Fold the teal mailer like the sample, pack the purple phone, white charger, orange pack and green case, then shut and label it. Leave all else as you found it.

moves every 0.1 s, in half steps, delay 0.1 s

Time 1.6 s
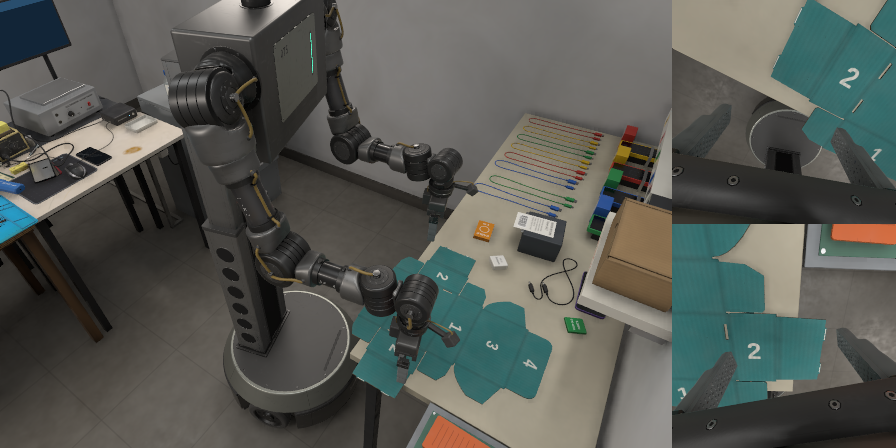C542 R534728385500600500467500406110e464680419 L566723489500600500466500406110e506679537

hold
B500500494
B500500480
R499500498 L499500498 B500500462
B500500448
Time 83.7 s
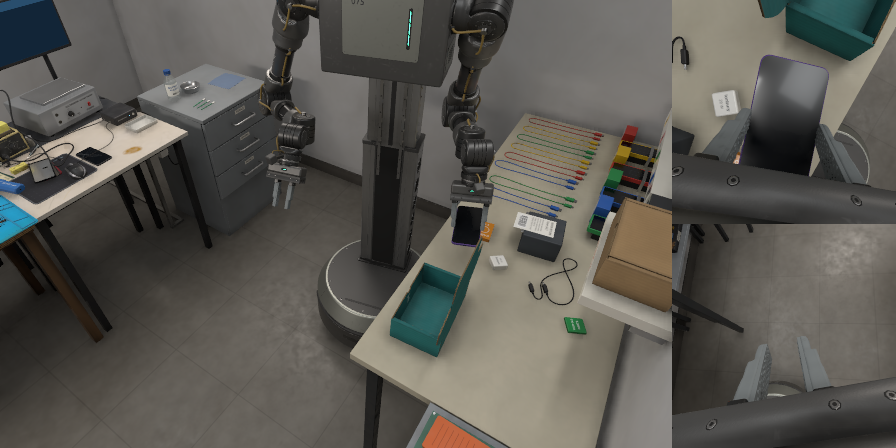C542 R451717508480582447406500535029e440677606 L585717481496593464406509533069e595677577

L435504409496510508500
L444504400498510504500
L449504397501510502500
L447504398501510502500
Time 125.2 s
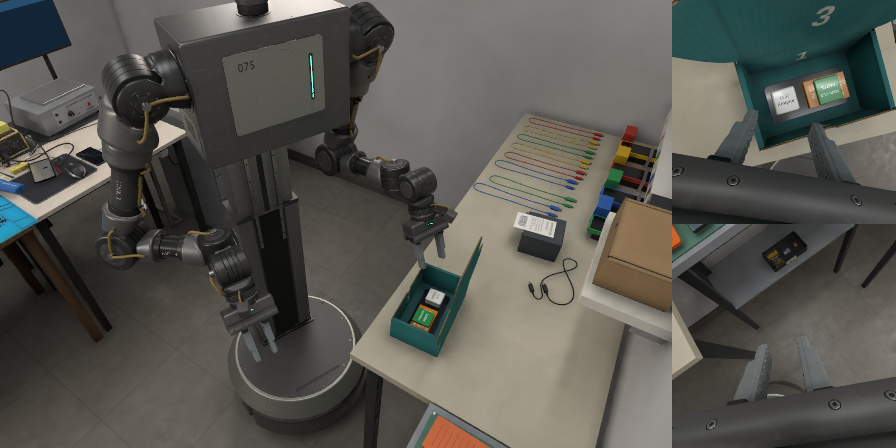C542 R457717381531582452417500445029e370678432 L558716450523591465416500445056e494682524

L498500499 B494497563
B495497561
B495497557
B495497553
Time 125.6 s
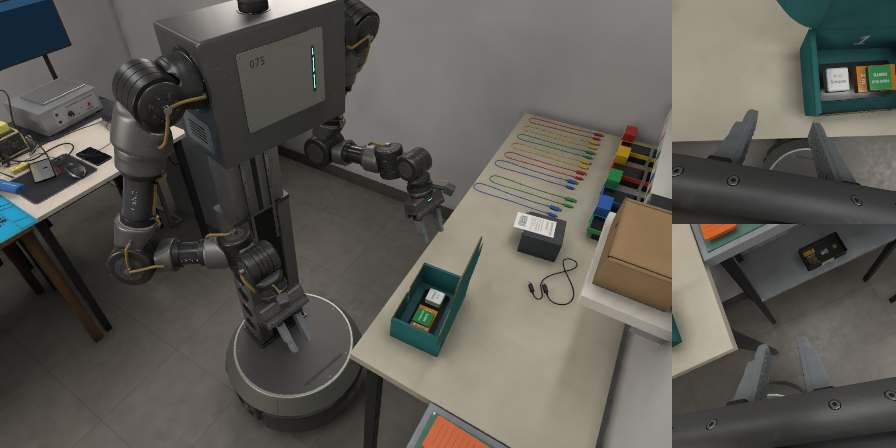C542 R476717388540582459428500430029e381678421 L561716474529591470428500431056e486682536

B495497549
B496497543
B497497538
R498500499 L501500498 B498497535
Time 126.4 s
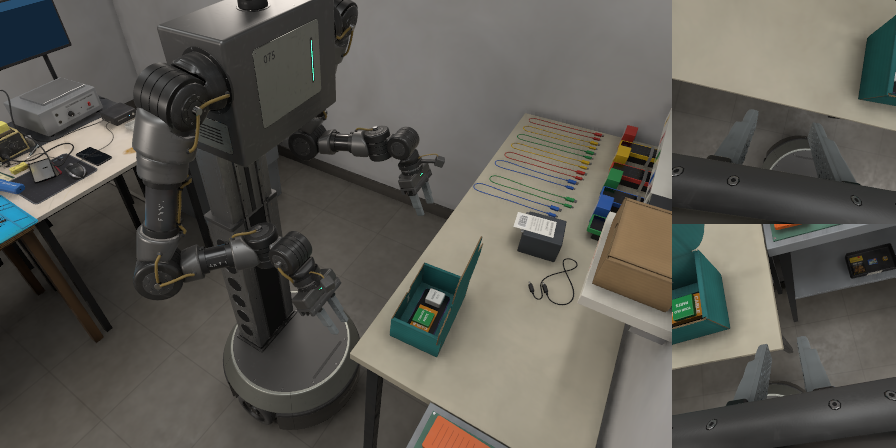C542 R496717399548582469446500416029e397678410 L560716502535591477445500416056e472682547

R499500499 B499497508
hold
hold
hold
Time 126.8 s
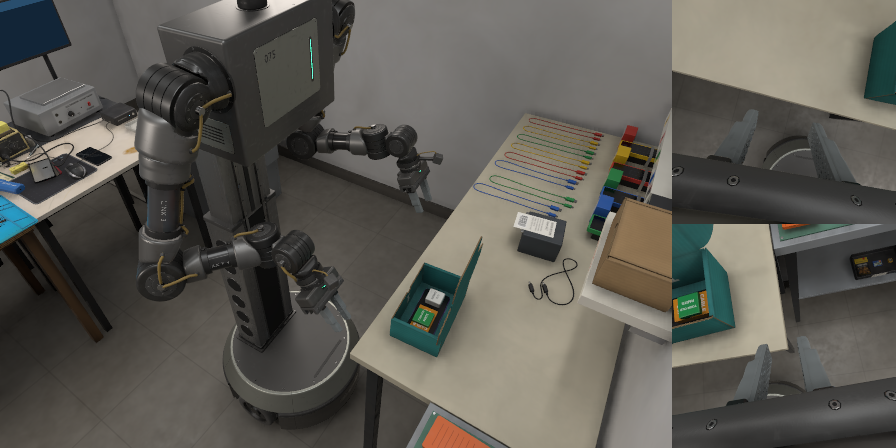C542 R497717400548582470447500415029e399678409 L560716505536591478447500415056e471682548

L500500500
hold
hold
hold
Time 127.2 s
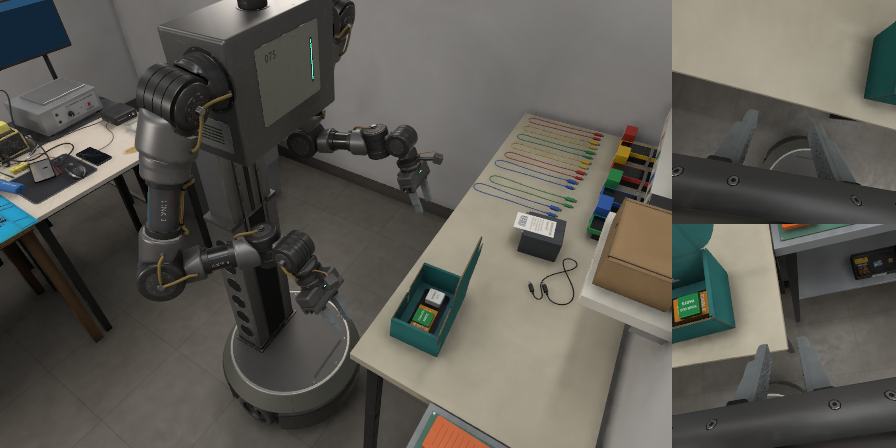C542 R498717400548582470447500415029e399677409 L560716505536591478447500415056e471682548

R511498494494490506500 L507498487504512499474 B500500500
R527494490487478510500 L515494473508524494500
R544490481482466516500 L526492456513538493500
R556490477478456523500 L532492447518548493500
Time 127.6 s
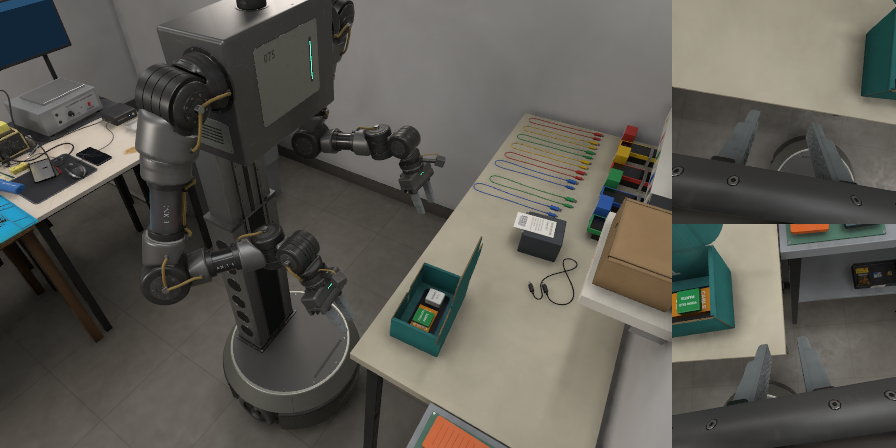C542 R501716399548583470457492410029e402678407 L562715501536591478437506423045e475682549

R561488473473450527500 L536490437521554490500
R561486473472448529500 L536490437525556488500
R562484474473446530500 L538488436525558488500
R562486477478444531500 L538488436524560490500
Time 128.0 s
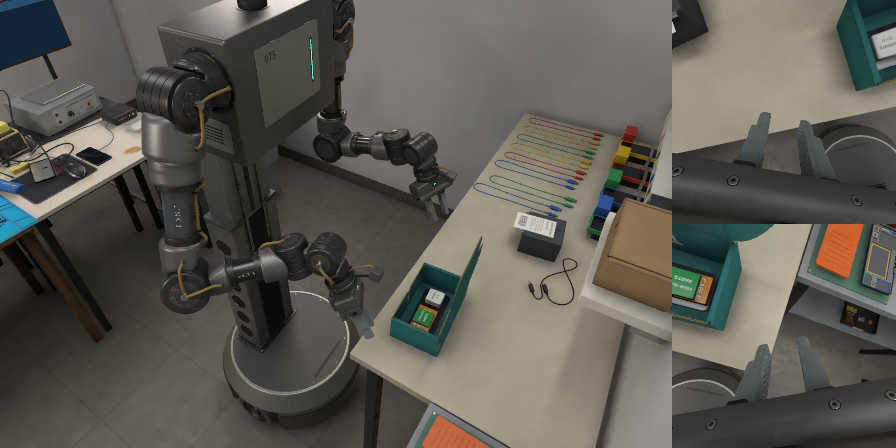C542 R514713393542586470497468405029e415678401 L570713488534592479413522457030e492684547

R561488475483444531500 L538488436523558491500
R561488475486442531500 L536488437523556491500
R559488477492442528500 L535490439521556493500
R558488478497444525500 L536492443520552497500
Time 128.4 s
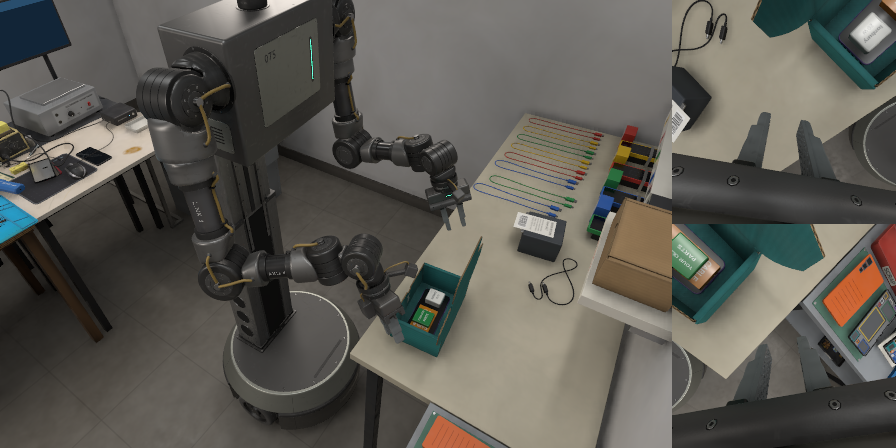C542 R528711387533591475545462419029e433681412 L578710474531593482405533503030e507683536

R551494480510452521500 L536496454516544510500
R547500481520458520500 L535500464509536523500
R542504485526462520500 L531504469506532531500
R542504488527466518500 L529504467505532532500
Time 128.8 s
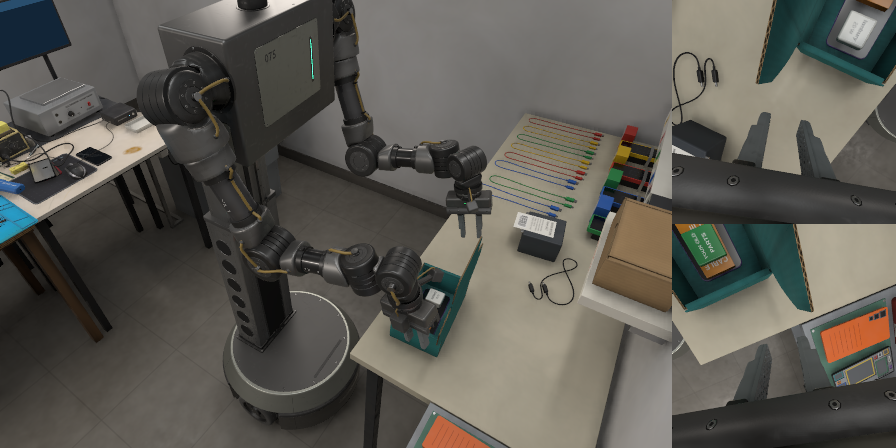C542 R539710383523597495576479438029e457677422 L586710465516597483409521535030e516677517

R538508501520476514500 L515508465503524525500
R534514514513486510500 L501514465502514516500
R524518527504494504500 L490518468
R517518531500498500500 L484516470
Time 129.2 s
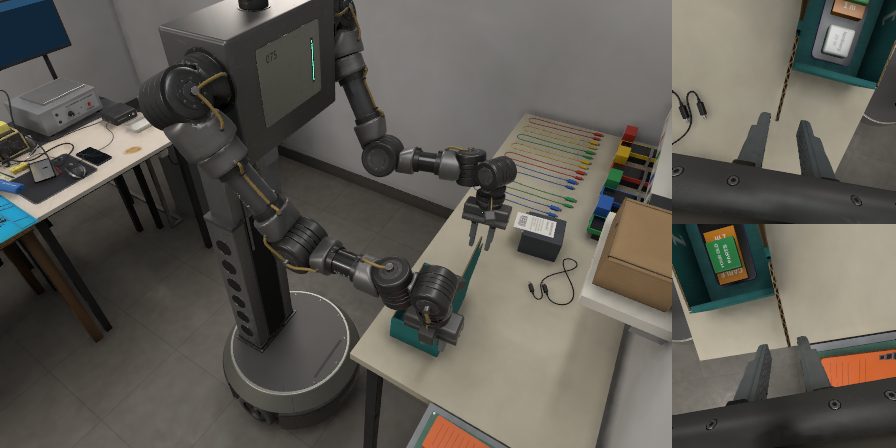C542 R547713384513598512586495450029e474668419 L589713457496599484413505550030e526669504

R509512520 L487512482
hold
hold
R501500499
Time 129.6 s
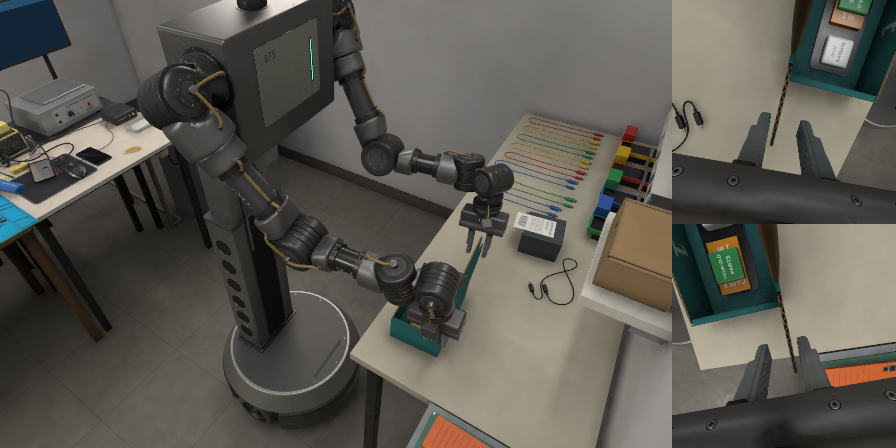C542 R549715388513598512587495450029e475668420 L587715454497599484413505549030e527668504

R500500500500500500470 L499498501500500500477
L499498501
hold
hold
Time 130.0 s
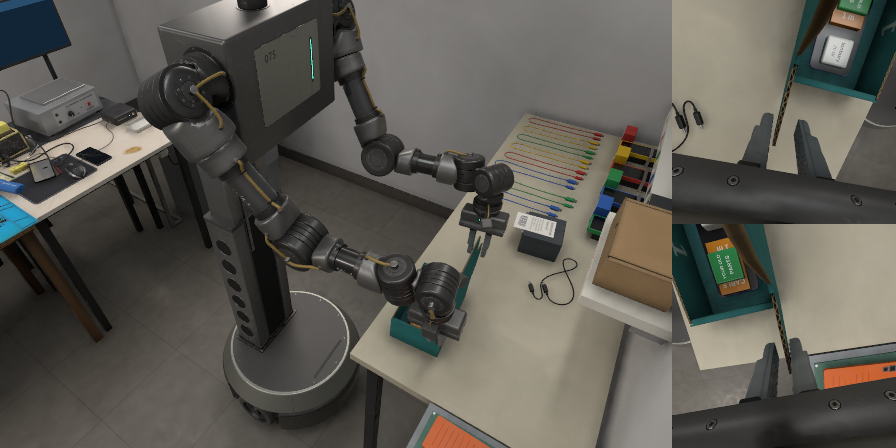C542 R549715388513598512587495450007e475668420 L587715454497599484413505549017e527668504

hold
hold
R499500501500502500500 L499500501500498500500
R497500506500512500500 L496500504500488500500
R493500510501526499500 L492500509500474500500
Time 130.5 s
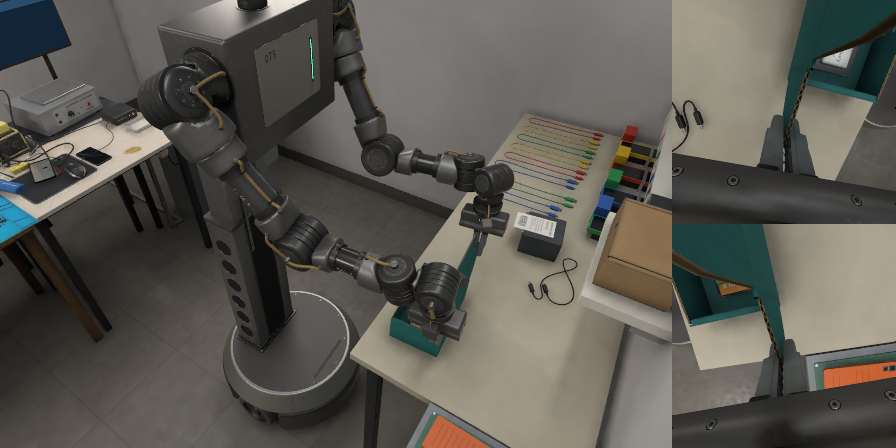C542 R549715388513598512586495450002e475668420 L587715454497599484413505549004e527668504

R489500514501538499500 L483500509500462500500
R483500517503548500500 L477500509500454500500
R482500519503554500500 L473502507501446501500
R485500521501558499500 L470502505500442503500
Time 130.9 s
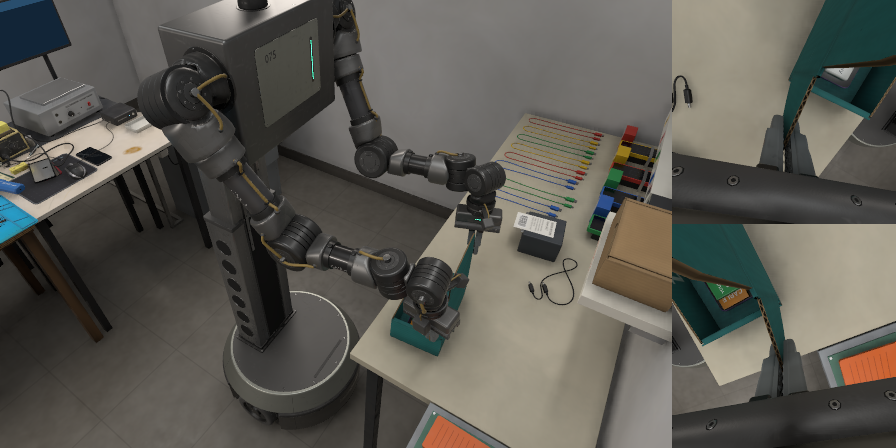C542 R547715391516598509570495429002e470671424 L584715455501599484403505524005e521672507

R487502524503562497500 L469502500496440501500
R490502527504564499500 L469502495493438501500
R493500530504564499500 L467500490489436500500
R496500530503562500500 L470500488487438499500
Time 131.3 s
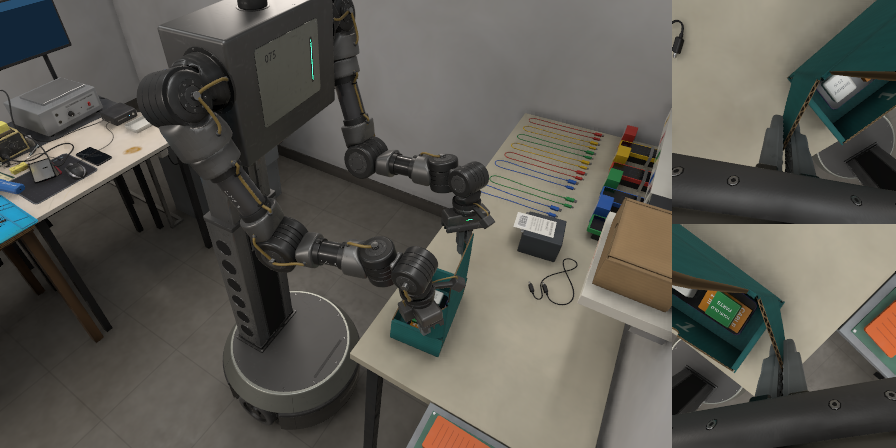C542 R544715395521598502530496405002e463675426 L577715456508598484402504479005e515676513

R499500530503560500500 L473500485484438496500
R500502528503560497500 L477500480482440490500
R503502528501556496500 L480502480480444486500
R503504525500552492500 L481504482479450482500
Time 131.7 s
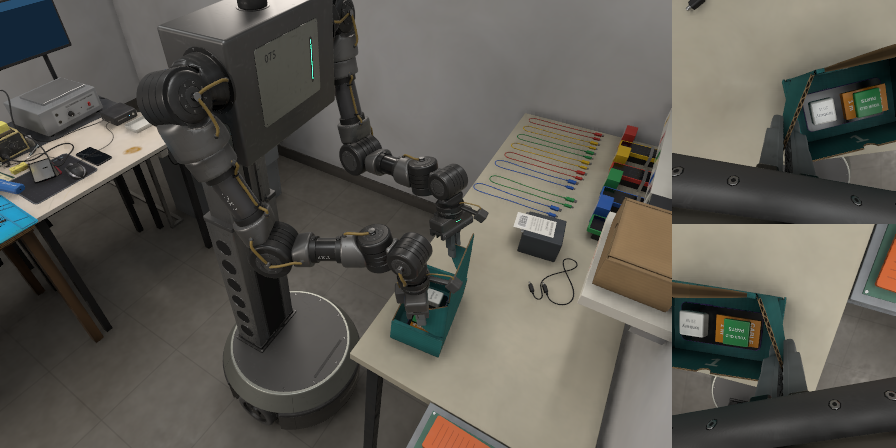C542 R543716401521598495483498401002e459677423 L572715452521596479423503437004e513680523

R502506524497542486500 L481506485479458479500
R500508520494534483500 L482510487479466476500
R499510516491524480500e475510503 L483512492477478475500e592466540
R496514510490514479500e466512512 L484516496477486472500e581462515
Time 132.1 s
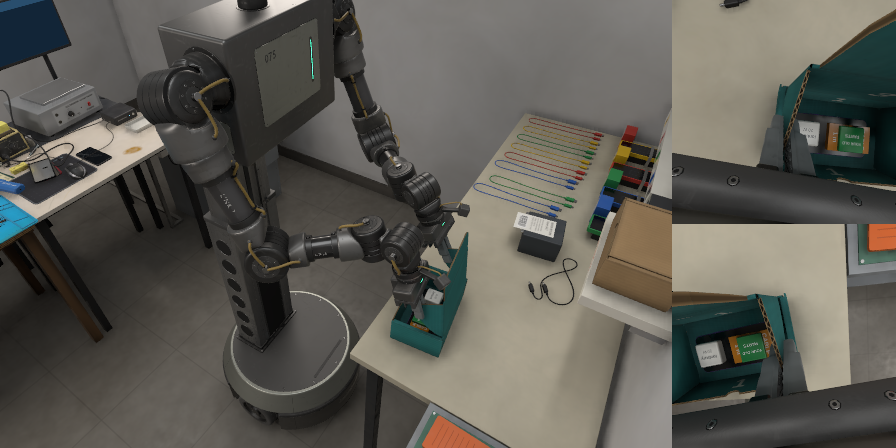C542 R543717406527595485452500412002e455678421 L568717449543587475448501415004e528677538

R493516510487508476500e454516519 L484518502478492468500e559468488
R490518507484502473500 L487520504478496465500e532480473
R490520504483500472500 L489520506480500466500
R492520503481500473500 L490520504483500466500
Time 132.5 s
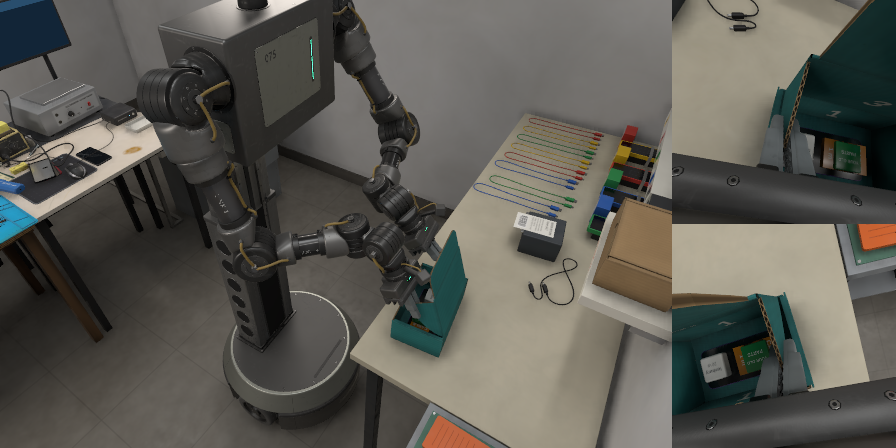C542 R542720408543587475445503416002e446681425 L566720449564569465454498411004e541670537

R493518504484498476500 L490518504486500472500
R496516504486498480500 L492516503487500479500
R497512503489500483500 L494512500491500486500
R499508501493500490500 L497508500496500490500e470516502
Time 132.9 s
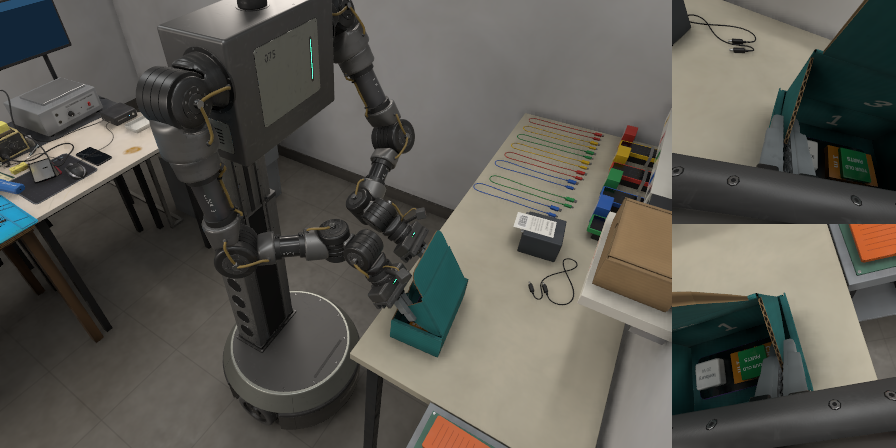C542 R541724409557575466446503416002e435683430 L564724450577549458454497412004e536673534

R500504500494500494500 L497506500497500494500
hold
hold
hold
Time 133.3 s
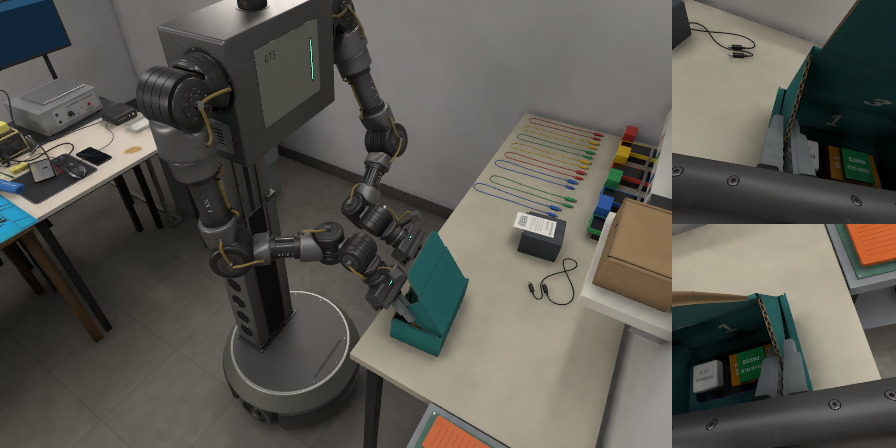C542 R540725410561570464446504416002e432684430 L564725450579544457453497412004e531675534

L500500500500500500495
hold
hold
hold
hold
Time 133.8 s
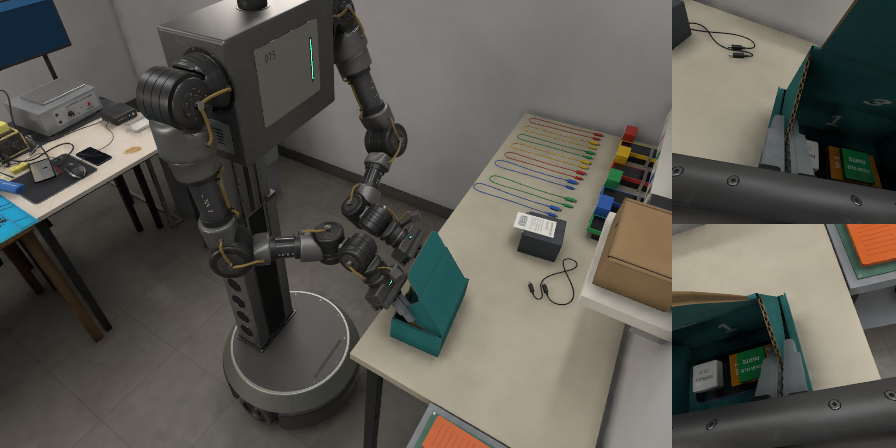C542 R540725409561570464446504416002e432684430 L564725450579544457453497412002e531675534

hold
R500500500499500499540
R500500500499500499540
R500500500499500499540
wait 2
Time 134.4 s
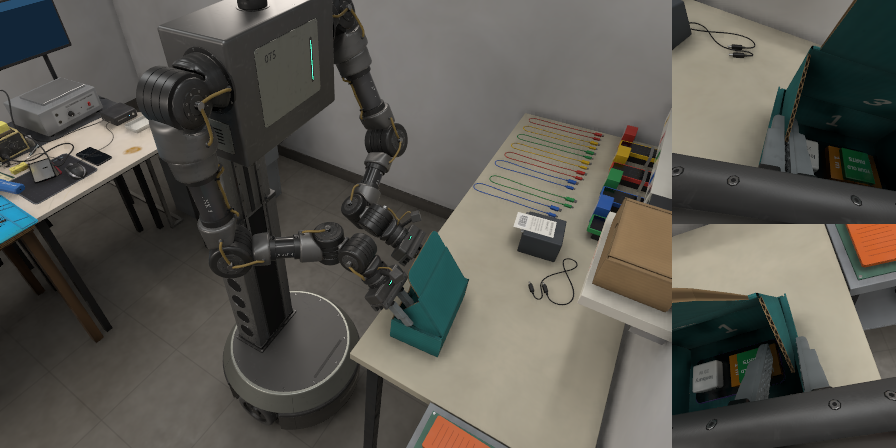C542 R540725410562570464446504416034e432684430 L564725450579544457454497412002e531675533

hold
R493490504
R477472512499500501500
R459450513493488501500
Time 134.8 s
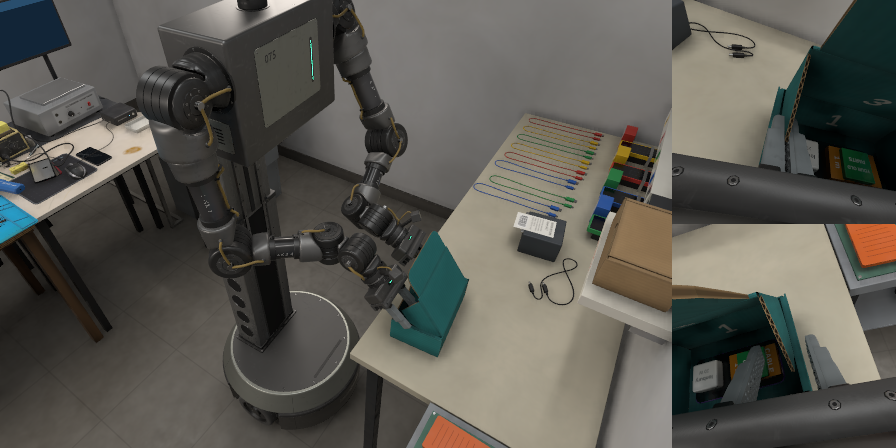C542 R540725410562570464446504416046e432684430 L564725450579544457453497412002e531675534

R443430501480470503500
R436420488472456506500
R435414481466448509500
R453420482462444513500e452478406
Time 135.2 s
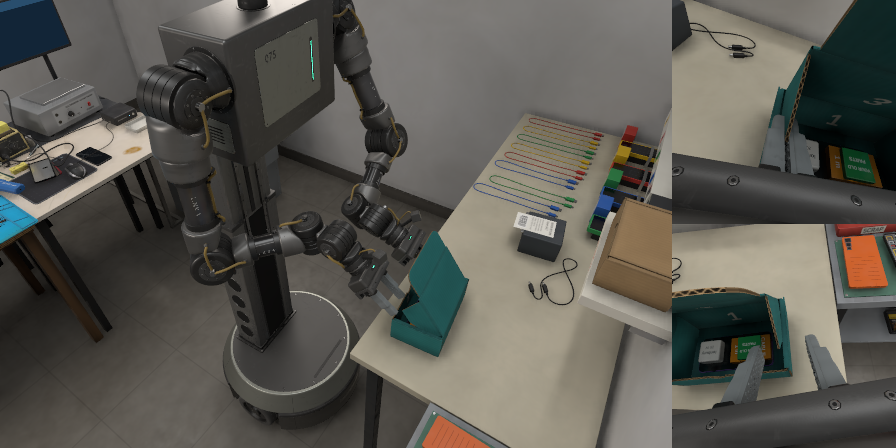C542 R529711410567567467463491407046e420684422 L564725450579544457453498412002e531675533

R483430492459444516500e491478412
R507440499461446520500
R521448504462446524500
R526450505461448526500e557472422
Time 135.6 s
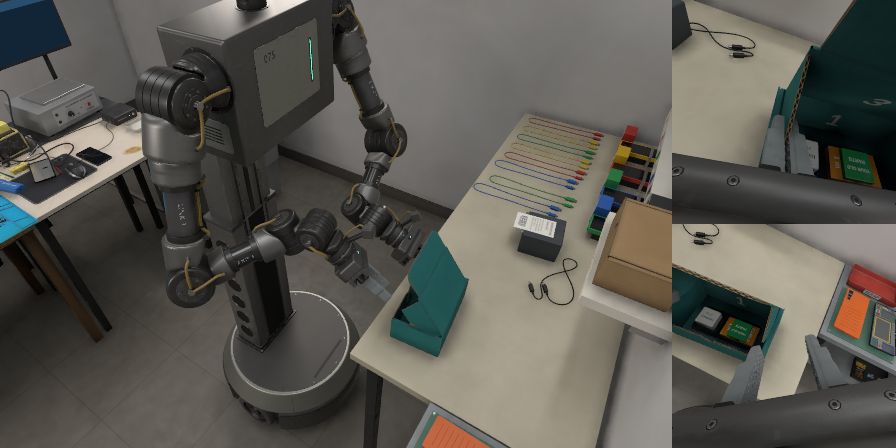C542 R523695408570567477505462407046e416679405 L564725450579544457454497411002e531675533

R523450505459450524500e566470427
R527456507461456526500e577474453
R538466512463462529500e592476472
R560486519466470531500e610480499
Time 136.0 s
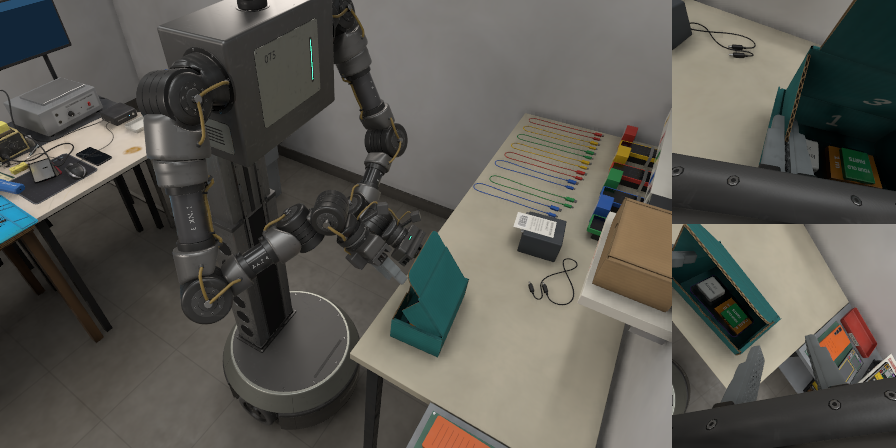C542 R529685409564574480545443432046e430673390 L564725450579544457454497411002e531675533

R581512529473480536500
R587524535479486536500
R572524532486490528500
R541522526490494518500
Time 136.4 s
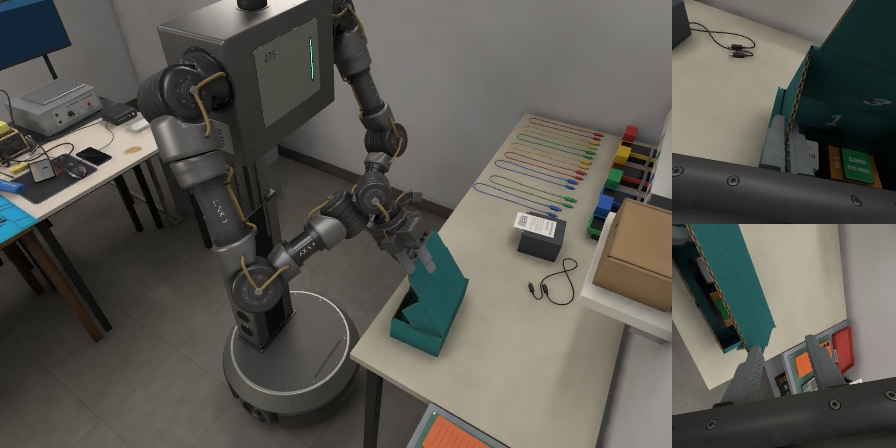C542 R544686414548584474570445454046e456670395 L564725450579544457453498412002e531675533

R504524521496496510500
R483520514
R477516512
R482512510
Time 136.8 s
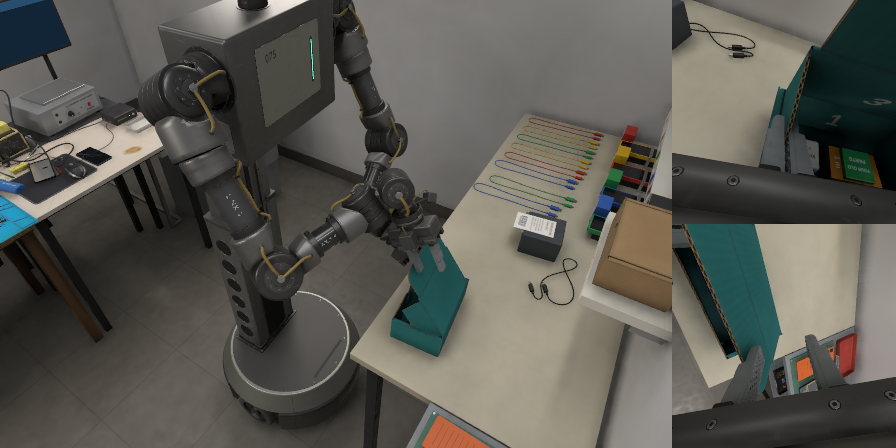C542 R548691419541587471577450459046e462669400 L564725450579544457453497412002e531675533

R483514509
R485518507
R485520507
R485522507
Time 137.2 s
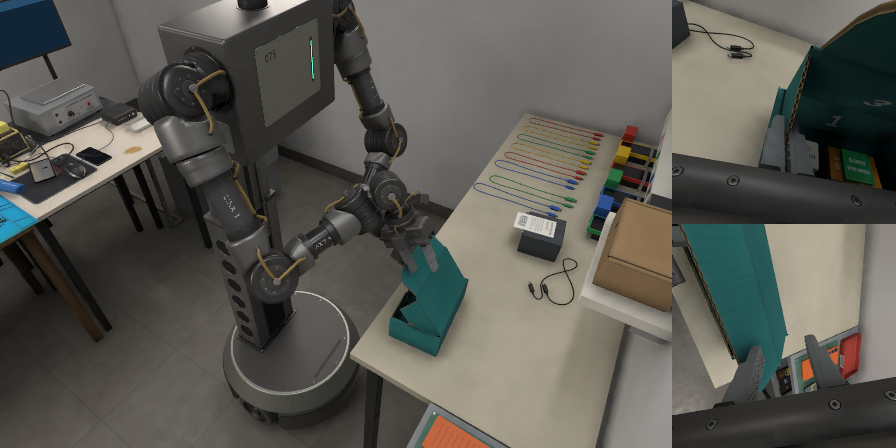C542 R545694421542586471576450459045e460669398 L564725450579543456453497412002e531675534

R487524504
R490528504
R493528501
R497528500501500504500
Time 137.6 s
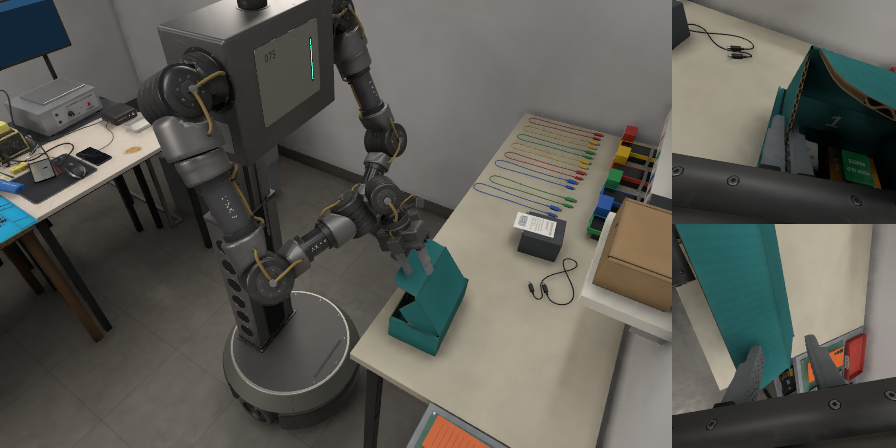C542 R543698422542586472576450459045e458670398 L564725450579543456453497412002e531675534

R500530497503500508500
R503532494507500513500
R507538493510502518500
R511542489510502521500
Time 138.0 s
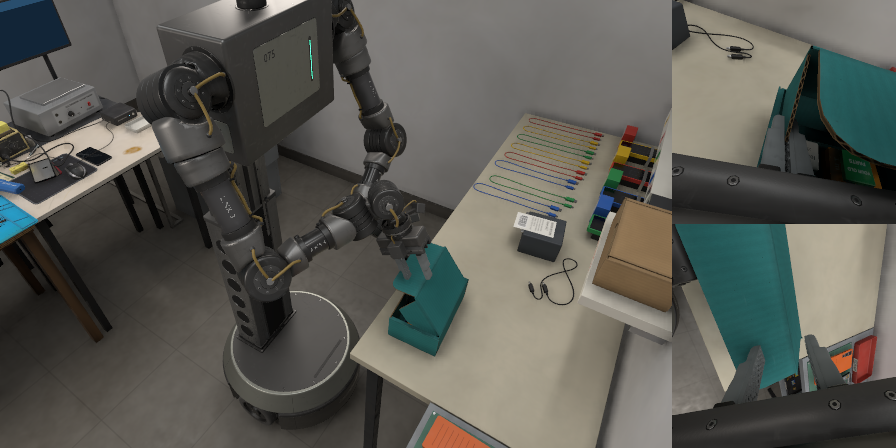C542 R543702422537589475579455458045e456673404 L564726450579542456452497412002e531675534

R515546487512502523500
R517550486510502521500
R514530489510502521500
R510522490510502521500
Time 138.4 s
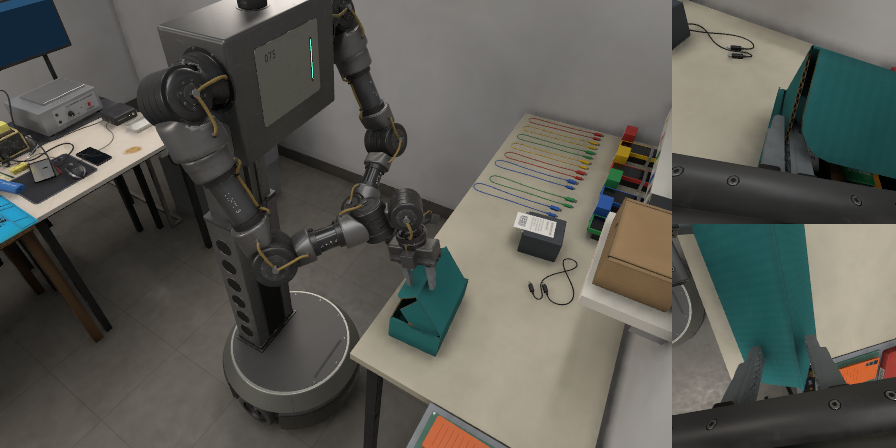C542 R546708421521596483585473454046e460675417 L564725450579543456453497412002e531675534

R511520491511502520500
R513518493510502515500
hold
hold
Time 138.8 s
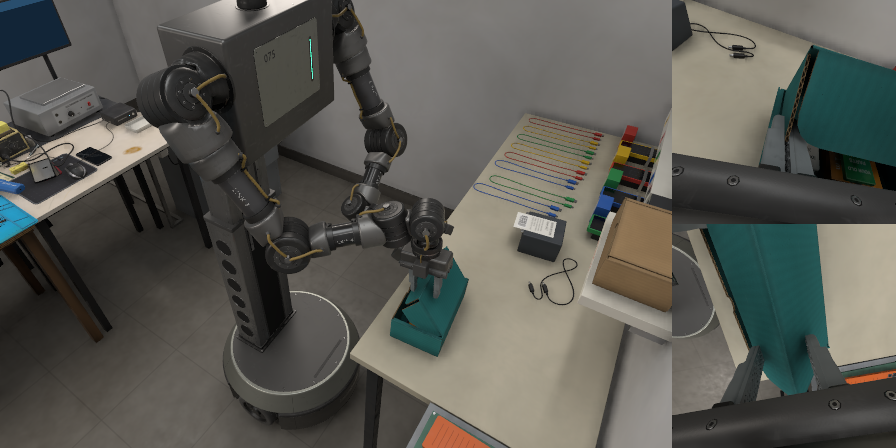C542 R548712419506599491587490452046e469672423 L564725450579544458454498411002e531675533

R499504499500500500497
R499504499500500500496
R500504497497500500509
hold
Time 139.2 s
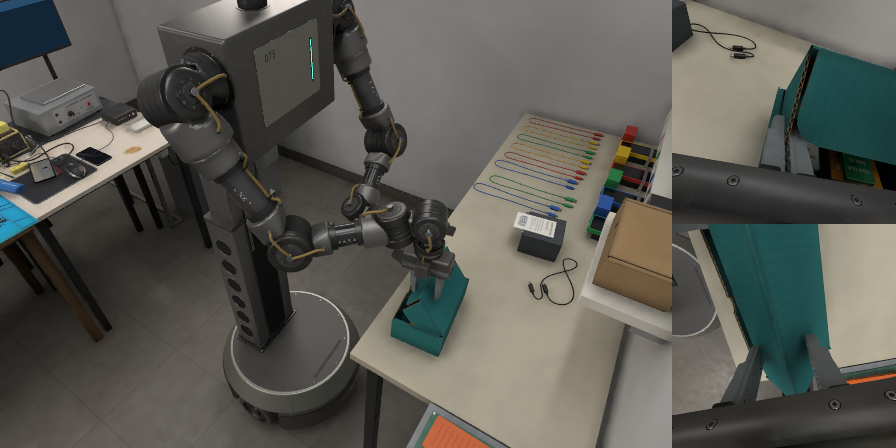C542 R548712419506599492587491452045e469672423 L564725450579543458454497411002e531675533

R499504499500500500500
hold
hold
L499500499499502501528
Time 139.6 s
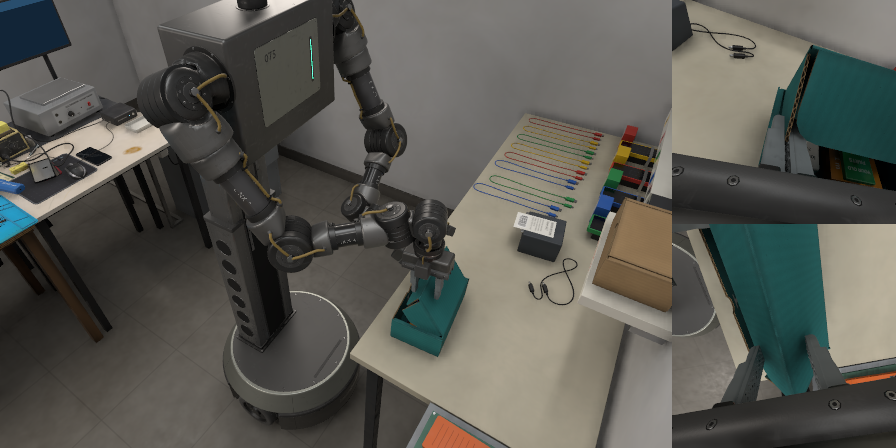C542 R548712419506599491587491452046e469672423 L564725450579544457454497411002e531675533

hold
hold
hold
L501498499500500500500
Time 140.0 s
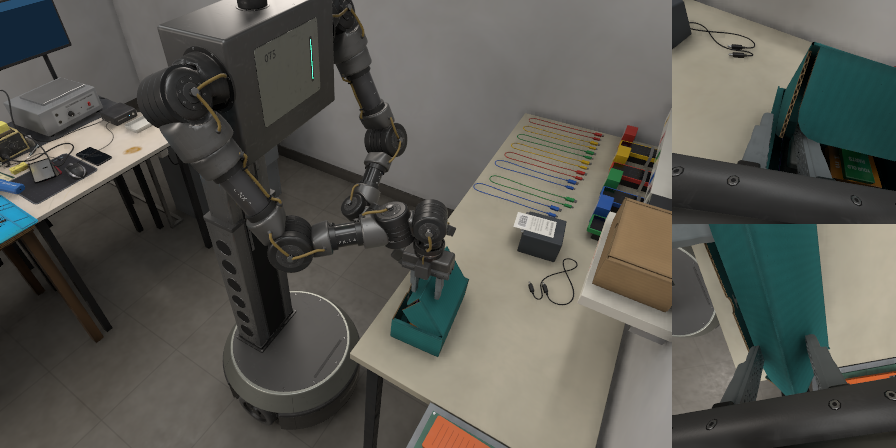C542 R548712419506599491587490452046e469672423 L564725450579544457453497412030e531675534

hold
L494496503
L476488513e480510514
R499506501499500499500 L462476527499504501500e472516540
